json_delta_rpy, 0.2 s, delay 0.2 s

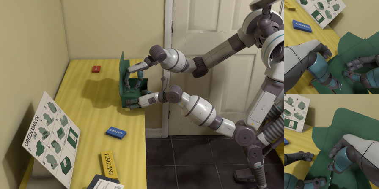R 886 25 910, 19 25 -95, 98 -11 16, 20, tips 21 38 154, 29 79 155, 6 78 154. L 864 86 871, 54 -77 -35, -76 -62 20, 100, tips 22 2 153, 30 -118 155, 6 -119 155. Base. Camera 835 1729 1902, 0 -85 -52, -100 1 -1

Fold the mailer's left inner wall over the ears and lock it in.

{"right": {"position": {"x": 0.5, "y": -1.0, "z": -9.4}, "rotation": {"roll": -0.2, "pitch": -0.2, "yaw": -0.2}}, "left": {"position": {"x": 0.9, "y": 11.0, "z": 3.4}, "thumb": {"thumb_x": -0.6, "thumb_y": -1.1, "thumb_z": 0.7}}}
